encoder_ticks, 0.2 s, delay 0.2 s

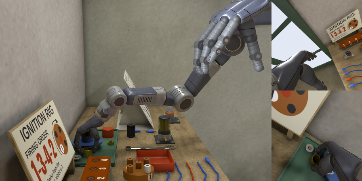R joints 16 42 -37 58 4 -62 35, 662 -209 36, 0 0 -100, 96 -28 0, 29, tips 15 23 124, 24 66 126, 6 67 125, -10 41 56, -22 42 51. L joints 82 87 -46 98 84 -98 12, 427 411 410, 0 0 -100, -100 0 0, 96, tips 15 12 123, 21 -106 124, 4 -106 125, -13 -107 122, -28 -104 102. Torso joints 671. Base. Camera 702 902 461, -20 -96 -17, -98 21 0
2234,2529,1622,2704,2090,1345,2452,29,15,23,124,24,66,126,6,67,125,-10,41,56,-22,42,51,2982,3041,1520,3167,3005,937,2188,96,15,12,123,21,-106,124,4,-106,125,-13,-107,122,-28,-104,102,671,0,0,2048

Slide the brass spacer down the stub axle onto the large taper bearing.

2254,2533,1642,2834,2064,1196,2483,14,16,40,120,23,58,123,6,58,122,-10,43,55,-21,41,52,2982,3041,1521,3168,3006,937,2189,96,15,12,123,21,-106,124,4,-106,125,-13,-107,122,-28,-104,102,671,0,0,2048
